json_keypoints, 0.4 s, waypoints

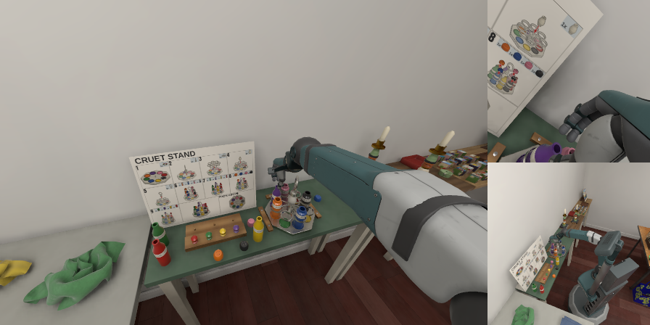R 506 319 161, 3 2 -100, 83 56 4, 29, tips 15 25 125, 23 69 126, 7 68 126. Base. Camera 19 214 570, 74 38 -55, 46 -89 0
{"arm": {"points": [501.6, 316.4, 281.0, 485.5, 305.1, 160.2, 525.8, 332.4, 162.0], "thumb": [15.3, 25.0, 124.6], "index": [23.4, 68.7, 125.6], "middle": [6.5, 68.5, 125.6]}, "base": [0.0, 0.0, 0.000]}

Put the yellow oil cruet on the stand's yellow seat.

{"arm": {"points": [400.8, 323.3, 293.8, 383.7, 307.7, 173.6, 419.8, 340.1, 174.1], "thumb": [15.4, 24.8, 124.6], "middle": [6.6, 68.4, 125.6]}, "base": [0.1, 0.0, 0.000]}
